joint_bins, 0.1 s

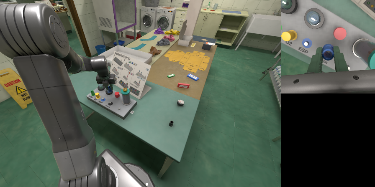R joints 40 34 89 -3 46 11, 411 -392 164, 13 -16 -98, -76 -65 0, 21. Torso joints 472. Base. Head -52 45. Camera -119 -66 696, 43 -56 -71, -79 -62 0

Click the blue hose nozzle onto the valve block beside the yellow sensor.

121 134 130 125 121 134 0 128 128 128 128 128 128
